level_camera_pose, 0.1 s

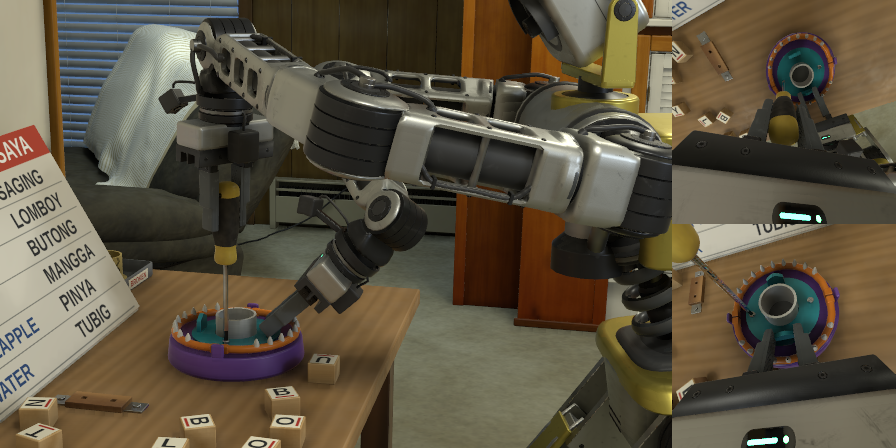R -74 470 1333, -72 68 14, 20 0 98, 26. L -132 326 1298, -3 100 3, 73 0 68, 31. Base. Camera 522, 0 25 97, 100 -1 0
R482618583428568514520500598026 L467582574497600503573500568031 B500500500

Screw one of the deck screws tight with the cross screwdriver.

R481618583428568514519500598016 L467582574497600503573500568022
